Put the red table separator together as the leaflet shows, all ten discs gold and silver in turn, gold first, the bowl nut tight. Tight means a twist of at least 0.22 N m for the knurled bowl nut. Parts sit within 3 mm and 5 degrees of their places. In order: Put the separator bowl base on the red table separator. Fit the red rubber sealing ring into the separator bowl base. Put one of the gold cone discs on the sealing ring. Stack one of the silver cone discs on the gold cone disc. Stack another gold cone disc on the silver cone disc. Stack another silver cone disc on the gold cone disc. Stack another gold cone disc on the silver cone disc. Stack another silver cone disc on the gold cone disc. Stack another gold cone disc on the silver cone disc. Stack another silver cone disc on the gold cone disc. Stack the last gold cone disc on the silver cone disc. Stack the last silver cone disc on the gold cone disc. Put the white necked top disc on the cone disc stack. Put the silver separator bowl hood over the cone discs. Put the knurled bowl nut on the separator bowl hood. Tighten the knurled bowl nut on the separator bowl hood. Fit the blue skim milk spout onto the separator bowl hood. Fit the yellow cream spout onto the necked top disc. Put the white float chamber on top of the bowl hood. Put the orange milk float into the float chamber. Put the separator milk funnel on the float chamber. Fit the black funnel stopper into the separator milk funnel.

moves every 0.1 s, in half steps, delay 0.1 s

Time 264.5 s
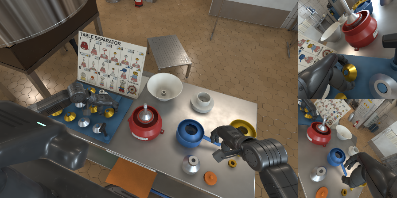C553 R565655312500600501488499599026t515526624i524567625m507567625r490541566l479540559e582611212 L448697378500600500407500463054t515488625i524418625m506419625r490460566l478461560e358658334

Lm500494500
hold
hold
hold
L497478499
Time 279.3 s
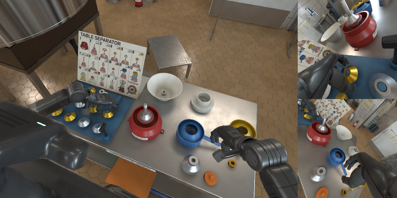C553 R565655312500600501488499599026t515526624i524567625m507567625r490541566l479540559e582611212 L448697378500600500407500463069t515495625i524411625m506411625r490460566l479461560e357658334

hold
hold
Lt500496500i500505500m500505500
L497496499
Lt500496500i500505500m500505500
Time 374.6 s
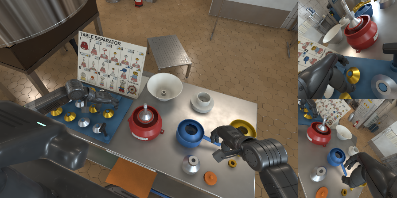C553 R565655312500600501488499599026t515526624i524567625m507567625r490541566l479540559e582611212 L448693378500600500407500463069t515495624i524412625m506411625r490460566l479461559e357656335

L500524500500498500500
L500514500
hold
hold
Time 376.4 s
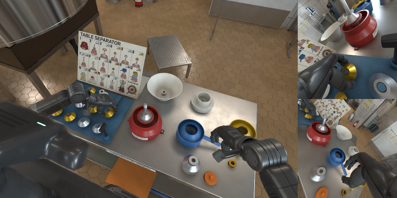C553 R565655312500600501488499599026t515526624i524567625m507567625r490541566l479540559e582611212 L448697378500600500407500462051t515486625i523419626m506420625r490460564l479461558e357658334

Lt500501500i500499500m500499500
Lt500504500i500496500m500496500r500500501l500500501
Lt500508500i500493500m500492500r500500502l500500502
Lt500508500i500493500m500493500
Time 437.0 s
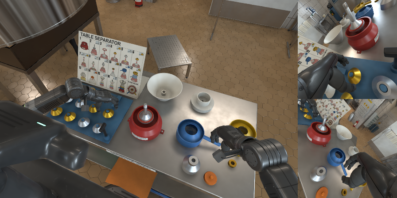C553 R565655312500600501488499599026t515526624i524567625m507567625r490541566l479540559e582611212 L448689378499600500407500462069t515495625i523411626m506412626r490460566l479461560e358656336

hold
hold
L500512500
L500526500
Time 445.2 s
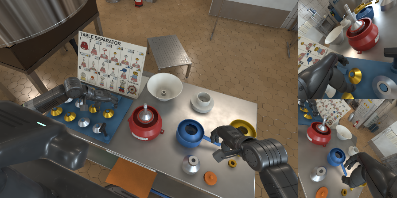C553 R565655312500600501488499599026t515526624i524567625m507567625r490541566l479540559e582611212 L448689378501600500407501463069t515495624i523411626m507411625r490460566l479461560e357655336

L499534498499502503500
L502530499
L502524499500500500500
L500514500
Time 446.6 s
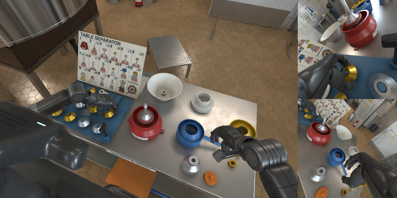C553 R565655312500600501488499599026t515526624i524567625m507567625r490541566l479540559e582611212 L448697378500600500407500463056t515489625i523417626m507418626r490460566l479461560e358658334

Lt500499500i500501500r500500499l499500500
Lt500498500m500502500l500500499
Lt499500500m499500500r500500501l500500501
hold
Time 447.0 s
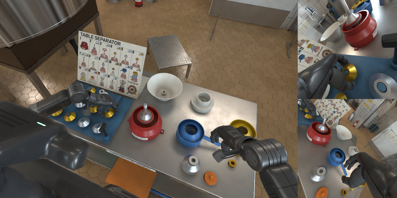C553 R565655312500600501488499599026t515526624i524567625m507567625r490541566l479540559e582611212 L448697378500600500407500463054t515488625i523418626m507419626r490460565l478461559e358658334

Lm500499500
hold
hold
Lt500506500i500495500m500494500
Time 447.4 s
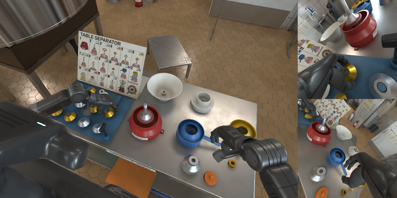C553 R565655312500600501488499599026t515526624i524567625m507567625r490541566l479540559e582611212 L448697378500600500407500463054t515488625i523418626m506419626r490460566l478461560e358658334

Lt500507500i500493500m500493500
hold
hold
Lm500499500
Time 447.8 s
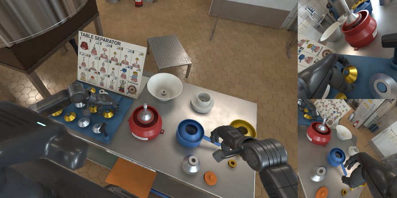C553 R565655312500600501488499599026t515526624i524567625m507567625r490541566l479540559e582611212 L448697378500600500407500463067t515494625i523412626m506412626r490460566l478461560e358658334

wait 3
L499478498
L499456498
L498450501
L500458500
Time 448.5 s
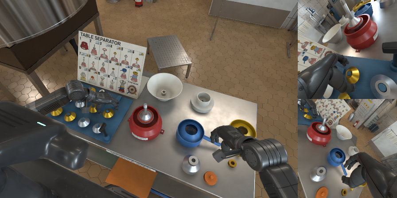C553 R565655312500600501488499599026t515526624i524567625m507567625r490541566l479540559e582611212 L448693377500600500407500463068t515495625i523412626m506411626r490460566l478461560e357657335

L500474500
hold
L498498501
hold
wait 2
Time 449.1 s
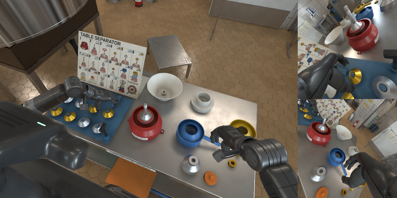C553 R565655312500600501488499599026t515526624i524567625m507567625r490541566l479540559e582611212 L448687377500600500407500463068t515495625i523412626m506411626r490460566l478461560e358655336

L500512500
L500524500
L498534501
L498536501
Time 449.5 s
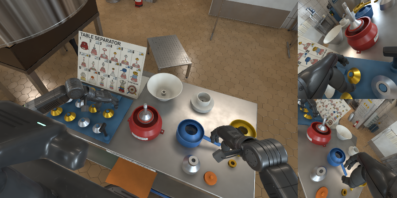C553 R565655312500600501488499599026t515526624i524567625m507567625r490541566l479540559e582611212 L448690377500600500407500463068t515495625i523412626m506411626r490460566l478461560e358656336

L500532500
L500524500
L498514501
hold
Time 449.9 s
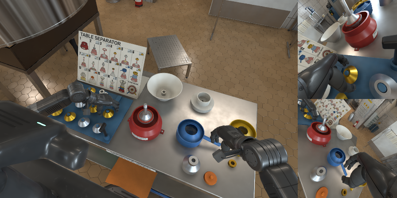C553 R565655312500600501488499599026t515526624i524567625m507567625r490541566l479540559e582611212 L448697378500600500407500463068t515495625i523412626m506411626r490460566l478461560e358658334

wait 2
Lt500496500i500504500m500505500
L499498498
Lt500496500m500505500
Lt500496500i500504500m500503500
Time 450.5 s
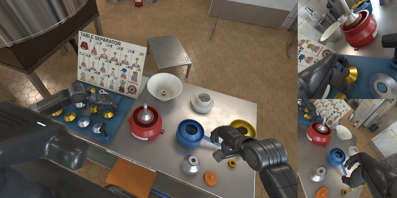C553 R565655312500600501488499599026t515526624i524567625m507567625r490541566l479540559e582611212 L448697378500600500407500463064t515493625i523414626m506414626r490460566l478461560e358658334

Lt500499500i501500500m500501500
Lt500498500i500501500m500502500r500500499l501500499
Lt501500500m500501500r500500501l501500500
Lt500498500i500502500m500502500r500500499l500500499
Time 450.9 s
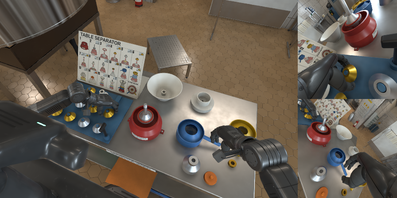C553 R565655312500600501488499599026t515526624i524567625m507567625r490541566l479540559e582611212 L448697377500600500407500463058t515490625i524416626m506418626r490460566l479461559e358658334

Lm500500499r500500501l500500501
Lt500497500m500501500r500500499l500500499
Lt500499500m500499500r500500501l500500501
hold
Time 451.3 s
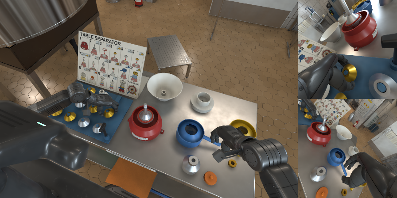C553 R565655312500600501488499599026t515526624i524567625m507567625r490541566l479540559e582611212 L448697377500600500407500463054t515488625i524418626m506419625r490460566l479461559e358658334

hold
hold
Lt500506500i500495500m500494500
Lt500508500i500493500m500493500
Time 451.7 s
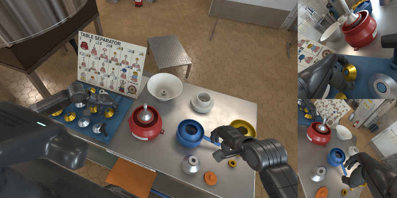C553 R565655312500600501488499599026t515526624i524567625m507567625r490541566l479540559e582611212 L448697377500600500407500463055t515488625i524418626m506418625r490460567l478461560e358658334

Lt500506500
hold
hold
hold
L498478501
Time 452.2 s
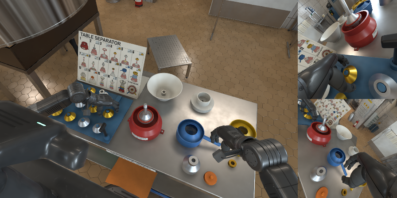C553 R565655312500600501488499599026t515526624i524567625m507567625r490541566l479540559e582611212 L448697377500600500407500463068t515495625i524411626m506412625r490460567l478461560e358658334

L498458501
L498450501
L500458500
L500474500
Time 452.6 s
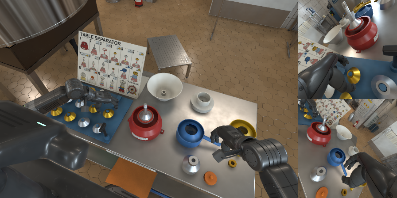C553 R565655312500600501488499599026t515526624i524567625m507567625r490541566l479540559e582611212 L448689377500600500407500463068t515495625i524411626m506412625r490460567l478461560e357656335

L498490501
L498498501
hold
L500502500
L500512500
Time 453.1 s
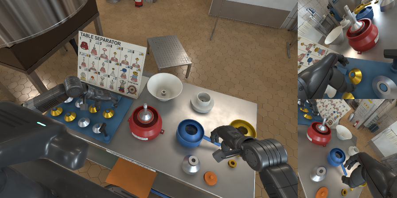C553 R565655312500600501488499599026t515526624i524567625m507567625r490541566l479540559e582611212 L448687378500600500407500463068t515495625i524411626m506412625r490460567l478461560e357655336

L500524500
L498532501
L498536501
L499532498
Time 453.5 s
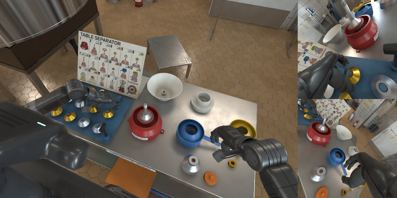C553 R565655312500600501488499599026t515526624i524567625m507567625r490541566l479540559e582611212 L448692378500600500407500463068t515495625i524411626m506412625r490460567l478461560e358657335

L499524498
L498514501
hold
hold
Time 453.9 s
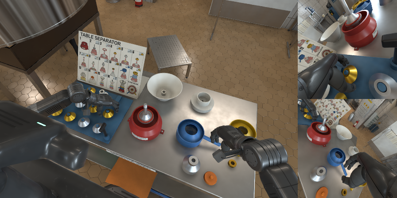C553 R565655312500600501488499599026t515526624i524567625m507567625r490541566l479540559e582611212 L448697378500600500407500463068t515495625i524411626m506412625r490460567l478461560e358658334

hold
L499498498t500496500i500504500m500505500
hold
L500498500t500496500m500505500
L500498500t500496500i500504500m500503500
hold
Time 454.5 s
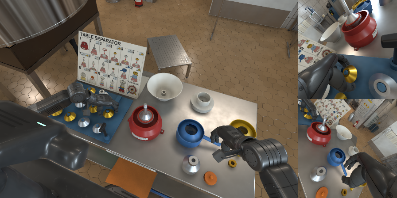C553 R565655312500600501488499599026t515526624i524567625m507567625r490541566l479540559e582611212 L448697378500600500407500463061t515492625i524415626m506416625r490460567l478461560e358658334

Li500501500m500502500r500500499l501500499
Li500501500m500501500
Lt500498500m500502500
Lt500498500i500502500r500500498l500500499
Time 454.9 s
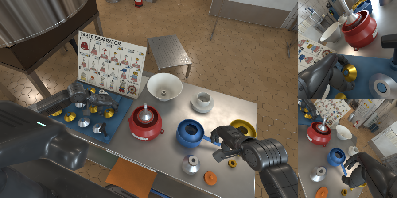C553 R565655312500600501488499599026t515526624i524567625m507567625r490541566l479540559e582611212 L448697377500600500407500463055t515489625i524418626m506419625r490460566l479461559e358658334

Lt500499500i500501500m500499500r500500501l500500501
Lm500499500r500500501l500500501
hold
hold
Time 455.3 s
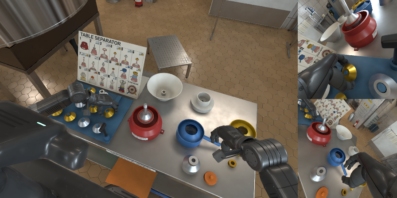C553 R565655312500600501488499599026t515526624i524567625m507567625r490541566l479540559e582611212 L448697377500600500407500463053t515487625i524419626m506419625r490460566l479461560e358658334

Lt500506500i500494500m500494500
Lt500508500i500492500m500492500
hold
hold
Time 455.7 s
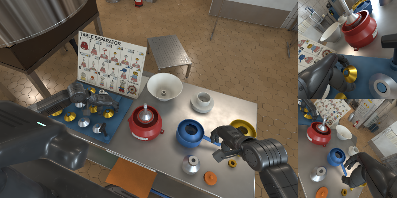C553 R565655312500600501488499599026t515526624i524567625m507567625r490541566l479540559e582611212 L448697377500600500407500463066t515494625i524413626m506413626r490460566l479461560e358658334

hold
hold
L498478501
L498458501
L498450501
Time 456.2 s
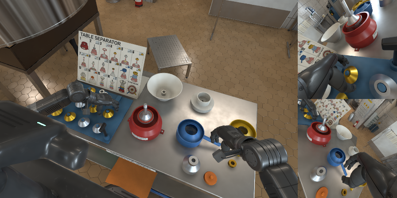C553 R565655312500600501488499599026t515526624i524567625m507567625r490541566l479540559e582611212 L448694378500600500407500463069t515495625i524411626m506411625r490460566l479461560e357658334

L500458500
L500474500
L498490501
hold
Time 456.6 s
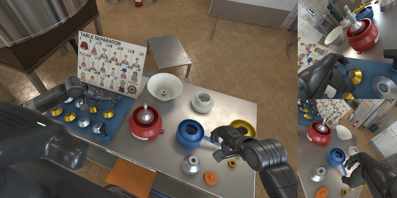C553 R565655312500600501488499599026t515526624i524567625m507567625r490541566l479540559e582611212 L448687377500600500407500463069t515495625i524411626m506411625r490460566l479461560e358655336

hold
L500512500
L500526500
L500536500
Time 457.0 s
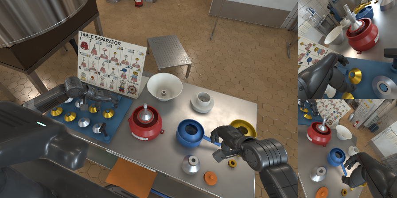C553 R565655312500600501488499599026t515526624i524567625m507567625r490541566l479540559e582611212 L448689378500600500407500463069t515495625i524411626m506411625r490460566l479461560e357655336

L498536501
L499532498
L499526498
L498514501502498499500
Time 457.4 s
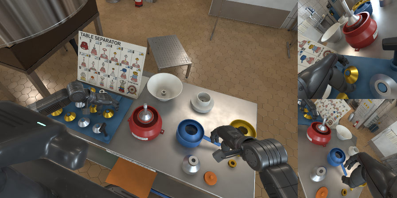C553 R565655312500600501488499599026t515526624i524567625m507567625r490541566l479540559e582611212 L448696377500600500407500463069t515495625i524411626m506411625r490460566l479461560e358658334

hold
hold
L499500498
Lt500498500i500501500m500503500
Lt500496500i500503500m500505500
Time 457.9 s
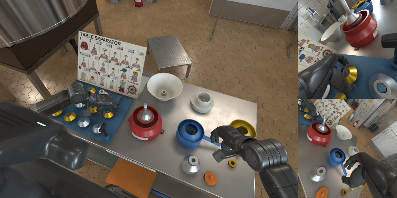C553 R565655312500600501488499599026t515526624i524567625m507567625r490541566l479540559e582611212 L448697378500600501407500462069t515495625i524411626m506411625r490460566l479461560e357658333

L500498500t500496500m500505500
Lt500496500i500503500m500505500
Lt500496500i500504500
hold
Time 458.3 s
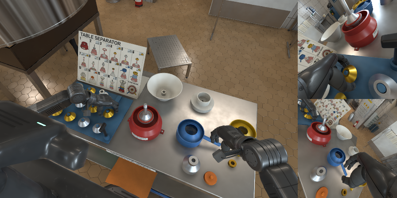C553 R565655312500600501488499599026t515526624i524567625m507567625r490541566l479540559e582611212 L448697378500600501407500462060t515491625i524415626m506418625r490460566l479461560e357658333

Lt499500500i500499500
Lt500498500i500500499m500502500r500500498l500500499
Lt500499500i500502500m500500499r500499500l500500499
Lt500497500i500501500m500501500r500500499
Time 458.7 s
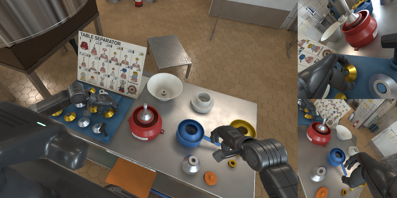C553 R565655312500600501488499599026t515526624i524567625m507567625r490541566l479540559e582611212 L448697378500600501407500462056t515489625i524417625m506420625r490460565l479461559e357658333

Lt500499500i500502500m500499500r500500501l500500501
Li500501500
hold
hold
Lt500506500i500494500m500494500
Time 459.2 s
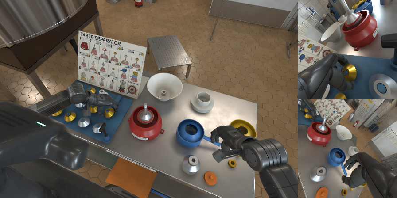C553 R565655312500600501488499599026t515526624i524567625m507567625r490541566l479540559e582611212 L448697378500600501407500462054t515488625i524419625m506419625r490460566l478461560e357658333

Lt500508500i500493500m500492500
Li500494500m500494500
hold
hold
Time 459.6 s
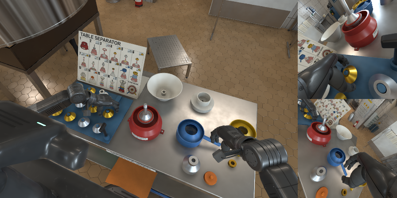C553 R565655312500600501488499599026t515526624i524567625m507567625r490541566l479540559e582611212 L448697378500600501407500462069t515495625i524411626m506411625r490460566l478461560e357658333

hold
L498478501
L498458501
L498448501
L500456500
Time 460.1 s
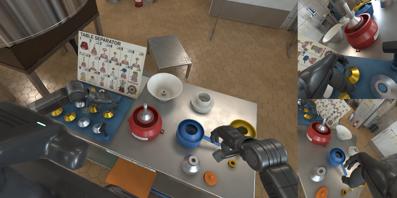C553 R565655312500600501488499599026t515526624i524567625m507567625r490541566l479540559e582611212 L448693378500600501407500462069t515495625i524411626m506411625r490460566l478461560e357657334

L500474500
L500490500
L498498501
hold
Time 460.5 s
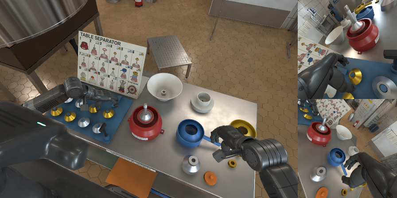C553 R565655312500600501488499599026t515526624i524567625m507567625r490541566l479540559e582611212 L448687378500600501407500462069t515495625i524411626m506411625r490460566l478461560e357655336

hold
hold
hold
L497500499
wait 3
L500520500
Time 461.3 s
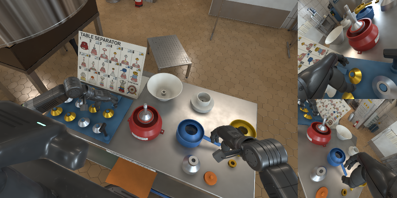C553 R565655312500600501488499599026t515526624i524567625m507567625r490541566l479540559e582611212 L448687378500600501407500462069t515495625i524411626m506411625r490460566l478461560e357655336

L500540500498502501500
L500546500
L500538500
L500526500
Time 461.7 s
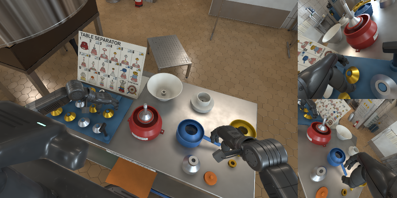C553 R565655312500600501488499599026t515526624i524567625m507567625r490541566l479540559e582611212 L448694378500600500407500463069t515495625i524411626m506411625r490460566l478461560e357657335

hold
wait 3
Lt500498500i500502500m500503500
Lt500496500i500504500m500505500
L500498500i500504500m500505500
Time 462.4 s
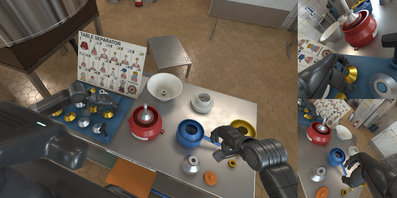C553 R565655312500600501488499599026t515526624i524567625m507567625r490541566l479540559e582611212 L448697378500600500407500463069t515495625i524411626m506412625r490460566l478461560e358658334

Lt500496500i500504500m500504500
Lt500496500i500504500m500503500
hold
Lt500499500i500501500l501500499
